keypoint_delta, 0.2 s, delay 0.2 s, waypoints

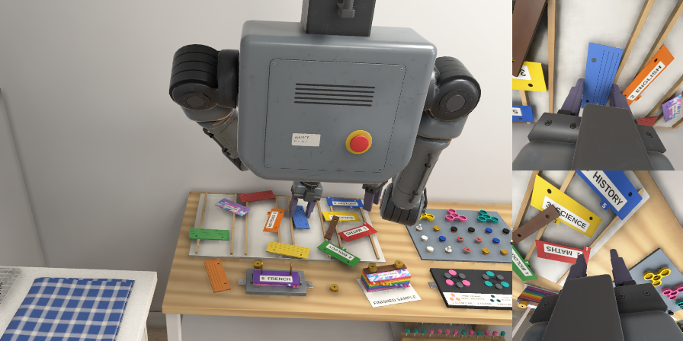R 430 846 1252, 0 100 0, 62 0 78, 46. L 193 902 1261, -16 99 0, -98 -16 -10, 49. Base. Camera 1692, 2 51 86, 100 -5 0

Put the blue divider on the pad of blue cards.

R454515564522499471482501526 L485453480510503499499499510 B500500500
